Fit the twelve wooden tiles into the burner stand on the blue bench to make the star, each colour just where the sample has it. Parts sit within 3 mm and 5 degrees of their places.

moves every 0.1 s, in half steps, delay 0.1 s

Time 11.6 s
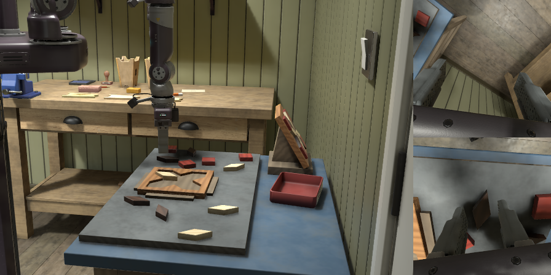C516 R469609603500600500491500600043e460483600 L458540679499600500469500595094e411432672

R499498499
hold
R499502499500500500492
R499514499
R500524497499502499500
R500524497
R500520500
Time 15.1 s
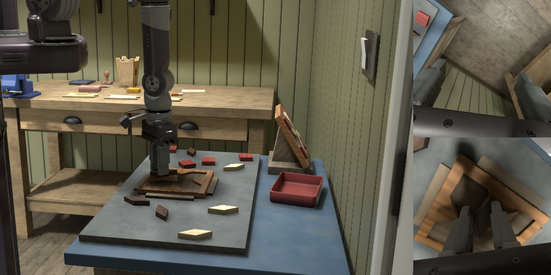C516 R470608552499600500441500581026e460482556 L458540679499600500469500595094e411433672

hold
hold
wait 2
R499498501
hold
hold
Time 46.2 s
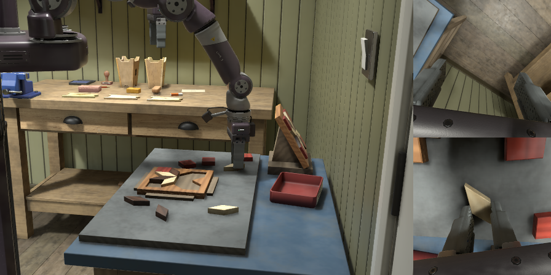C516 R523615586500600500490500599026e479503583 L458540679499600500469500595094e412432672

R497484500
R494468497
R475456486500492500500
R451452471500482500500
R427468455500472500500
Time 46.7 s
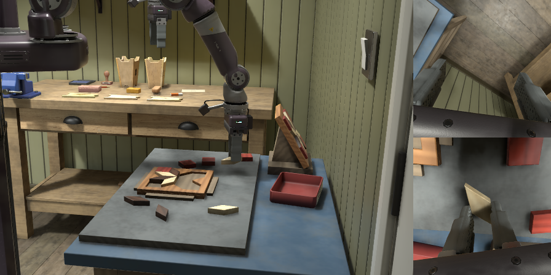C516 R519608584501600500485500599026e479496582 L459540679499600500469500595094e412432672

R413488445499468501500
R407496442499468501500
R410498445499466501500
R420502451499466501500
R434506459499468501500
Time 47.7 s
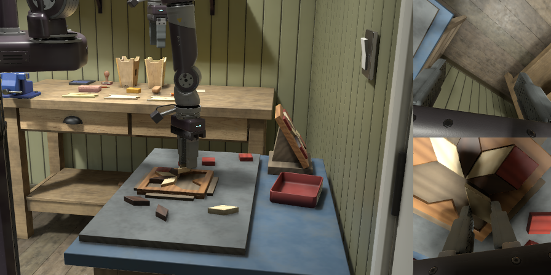C516 R488608565500600500441500581026e472483567 L458540679499600500469500595094e412432672

hold
R497498500
R496504499
R497510497
R499514499
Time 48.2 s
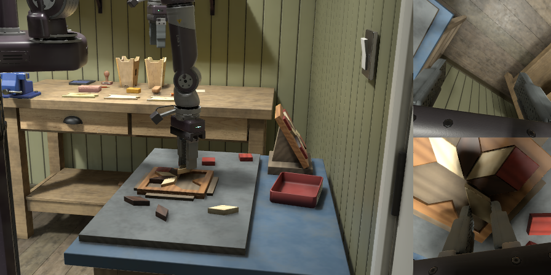C516 R488609564500600500441500581026e472483567 L458540679499600500469500595094e412432672

R499516499
R497514500
R497508503
hold
R497498500
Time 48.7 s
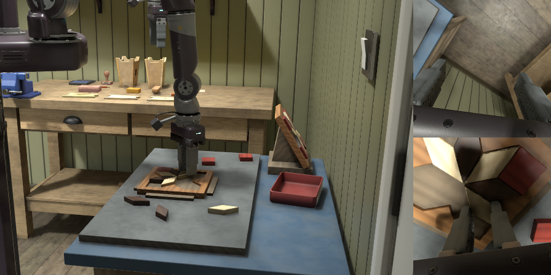C516 R488613564500600500441500581026e473487567 L458540679499600500469500595094e412432672

R497498500
hold
R497498500500500500510
R497498500500500500504
R499496501
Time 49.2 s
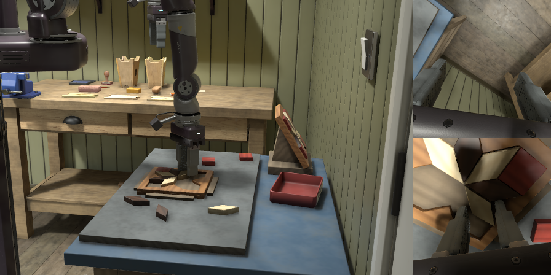C516 R488613564500600500441500581036e473487567 L458540679499600500469500595094e412432672

R499486501
R496476507500500500508
R496472534500504500500
R495476565500508500508
R495484585500510500500
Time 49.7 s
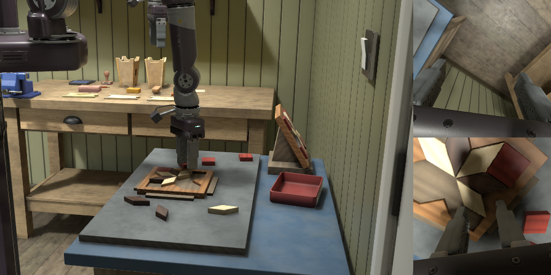C516 R488608569500600500443500582046e472483569 L458540679499600500469500595094e412432672

R494494592500514500508
R492502582500514500500
R493504567501514499500
R493508543503512500500
R497510521501508501500
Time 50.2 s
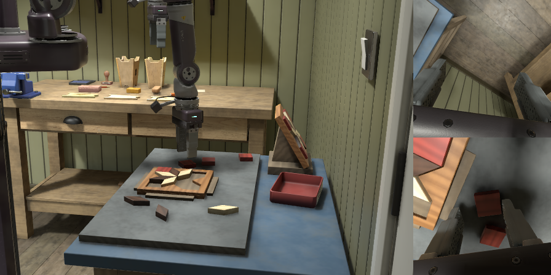C516 R486608590500600499454501589054e471482587 L458540680499600500469500595094e412432672

R499506510
hold
R497498500501500499500
hold
hold
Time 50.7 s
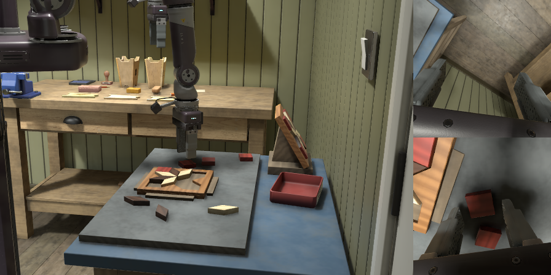C516 R486609592500600500456500590054e471484589 L458540679499600500469500595094e412432672

R500512500500500500492
R500526500
R499526499
R499518499
R497508500
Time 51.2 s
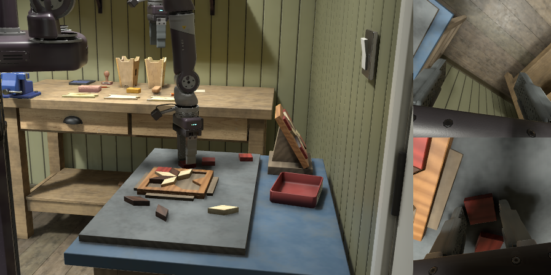C516 R486614592499600500456500590046e472488589 L458540679499600500469500595094e412432672

hold
hold
R500498500500500500488
hold
hold
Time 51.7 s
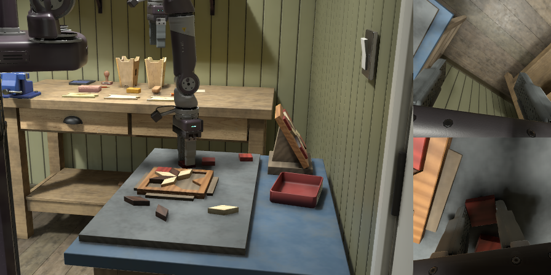C516 R486615592500600500456500590038e472489589 L458540679499600500469500595094e412432672

hold
R497498500499500499496
hold
hold
hold
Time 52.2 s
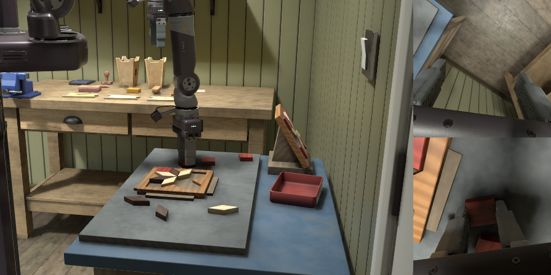C516 R486615592500600499456501590038e472489590 L458540679499600500469500595094e412432672

R499486499
R496470496
R488458478500508500500
R478454453501518501500
R468470428501524501500
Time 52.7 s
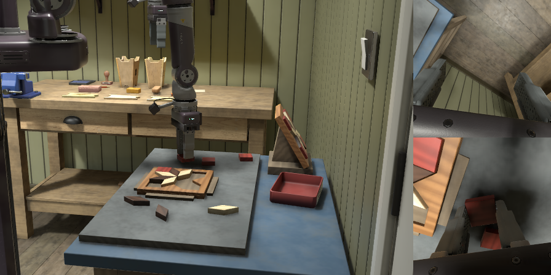C516 R485608589500600500460500592038e471483588 L458540680499600500469500595094e412432672

R462486408500528500500e485486427
R462496403500530500500e479494419
R457498401499532501500e472500418 Le496504499
R459498403500532500500e468502417 Le500498500
R460500407500532500500e465502419 Le503498500
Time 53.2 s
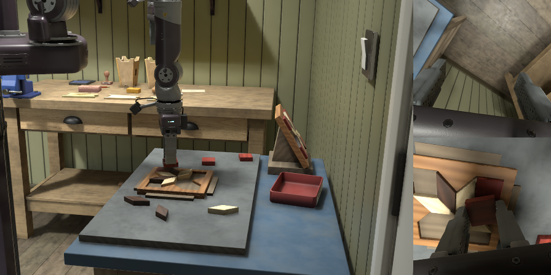C516 R475605564500600500487500599038e466479568 L458540679499600500469500595094e411433672

R467502421500532500500
R473504435500532500500
R482508457500524500500
R492510476500516500500
R497506492500510500500
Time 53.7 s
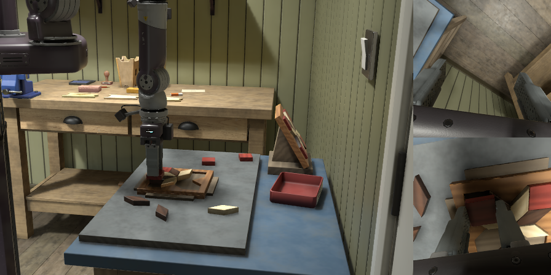C516 R468607546500600500513500599038e460480551 L458540679499600500469500595094e411433672

hold
R496498502
hold
hold
hold
R499504501e489508506 Le501500499
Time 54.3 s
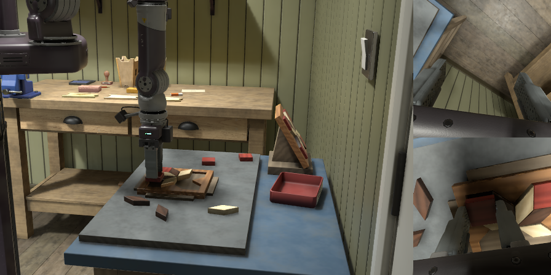C516 R467608546500600500516500599038e460481550 L458540679499600500469500595094e411433672

R499508501e490512508
R499510501
R497514500
R497510500
R499506501
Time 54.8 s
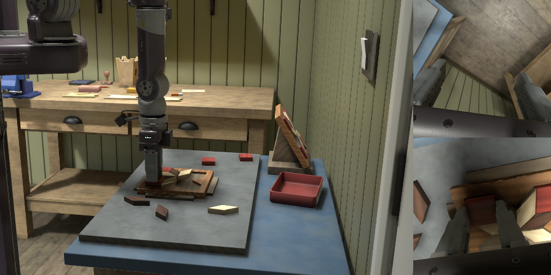C516 R467610546500600500516500599038e459484550 L458540679499600500469500595094e411433672

R499502501
hold
hold
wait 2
R497498500500498500510
R497498500500498500504
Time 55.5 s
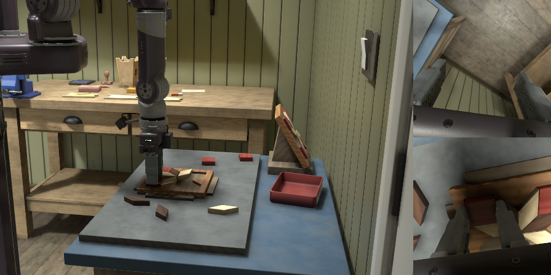C516 R468612546500600500516500599038e459485550 L458540679499600500469500595094e411433672

hold
hold
R499492501
R499484501e492488506
R499478489500506500500e480486501 Le499500499
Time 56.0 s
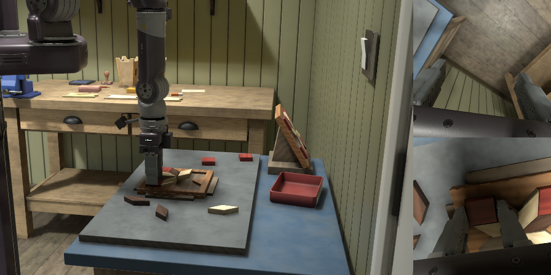C516 R468611546500600500515500599042e459484550 L458540679499600500469500595094e411433672

R505478464500516500500e481486485
R513482441500524500500e486492465
R516492423500532500500e487504455 Le500500500
R517498413500534500500e491510451
R516498414500534500500e495510449
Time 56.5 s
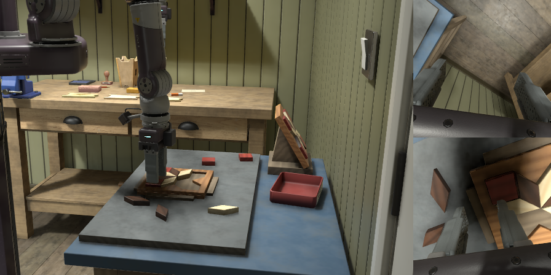C516 R470607534500600500532500595042e454482544 L458540679499600500469500595094e411433672

R516498417499536499500e494516454 Le500498500
R515498421497536500500
R512500430499536501500
R510504444500536500500
R508508461499530499500
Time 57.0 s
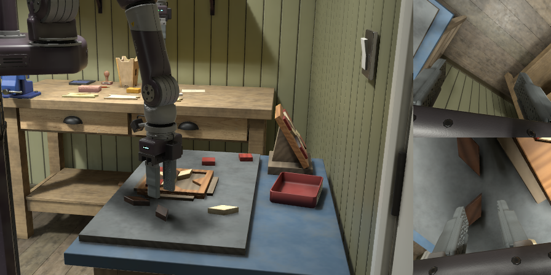C516 R475607512499600501562500579042e453487532 L458540679499600500469500595094e411433672

R503510479499522499500
R500506492499514499500
R497502500
hold
hold
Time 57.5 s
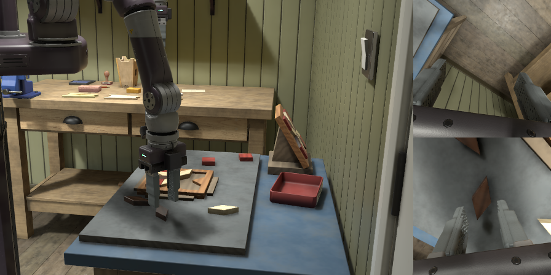C516 R476610506500600500575500566042e452491529 L458540679499600500469500595094e411433672

hold
R500512500500500500493
R500524500
R499524501
R499518501
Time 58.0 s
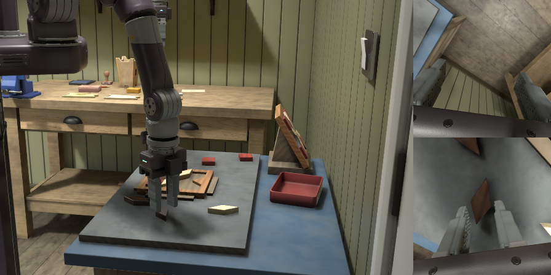C516 R477613506500600500575500566035e453494528 L458540679499600500469500595094e411433672

hold
hold
R497498500500500500488
hold
R499498501
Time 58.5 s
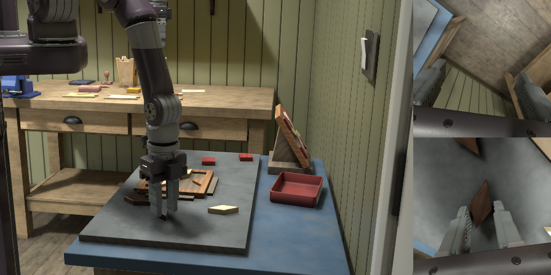C516 R477615506500600500575500566026e453496528 L458540679499600500469500595094e411433672

hold
hold
R497498500500500500496
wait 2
R497484503
R499470507
R504458528500502500500
R510452555
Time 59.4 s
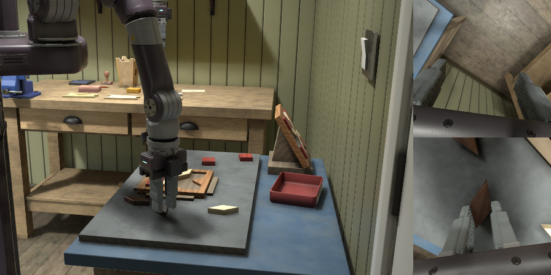C516 R477612506500600500575500566026e453493529 L458540679499600500469500595094e411433672

R515466581500504500500
R517486600500506500500
R519498604501506499500
R519500604503506500500
R515500590503506500500
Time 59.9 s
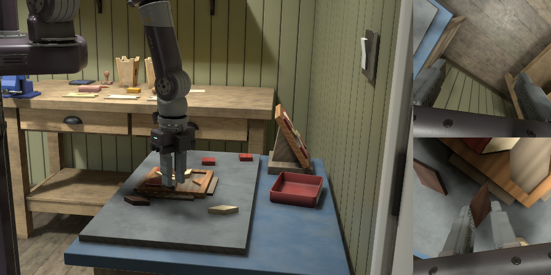C516 R481606528500600499578501563026e458484542 L458540679499600500469500595094e411433672

R512504573501506499500
R508508551
R504510528501502499500
R501506511
R497502503
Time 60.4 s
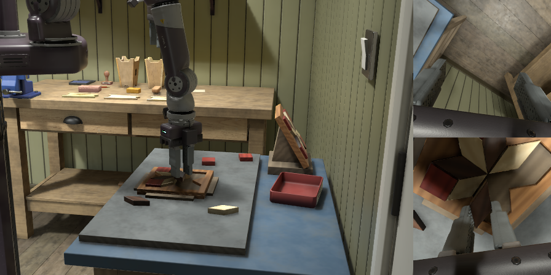C516 R485608545500600500581500559026e463484553 L458540679499600500469500595094e411433672

hold
hold
R499504501
R499510501499500501500
R499514501
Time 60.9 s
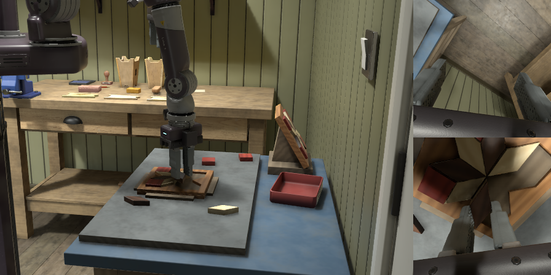C516 R485609545500600500581500559026e463485553 L458540679499600500469500595094e411433672

R497516500
R497512500
R497506500
R497502500
hold
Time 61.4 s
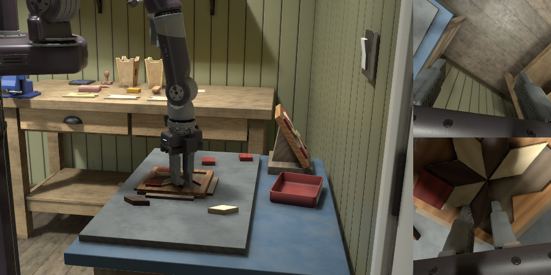C516 R485613545499600500581501559026e464489553 L458540679499600500469500595094e411433672

hold
R499498501500500500510
R499498501500500500504
R499496501
R497484500
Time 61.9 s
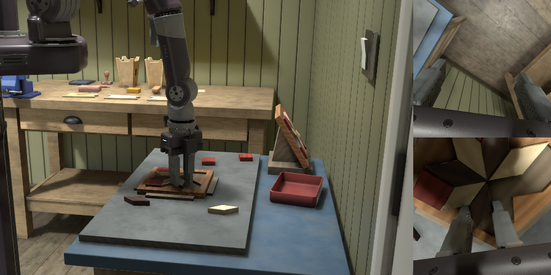C516 R485613545499600500581501559030e464489553 L458540679499600500469500595094e411433672

R490470493500500500504
R466470472500498500500
R441478449500494500504
R426488433500490500500
R420496427500488500504
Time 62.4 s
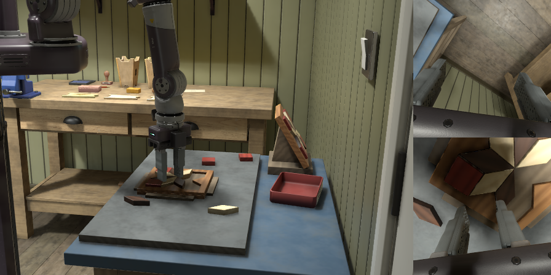C516 R476607537500600500579500562038e460483548 L458540679499600500469500595094e411433672

R426502435500488500500
R441506449499490501500
R460510466499492501500
R478512483499494501500
R490508493
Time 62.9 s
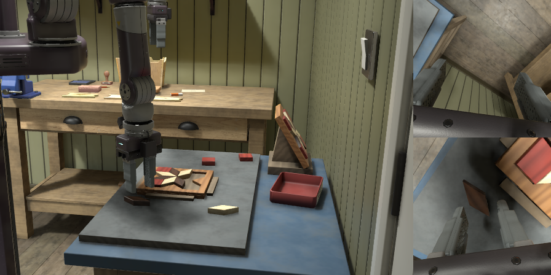C516 R461609523500600501572500569042e450483534 L458540679499600500469500595094e411433672

hold
R497498500
hold
R499500501500500500493
R499512501
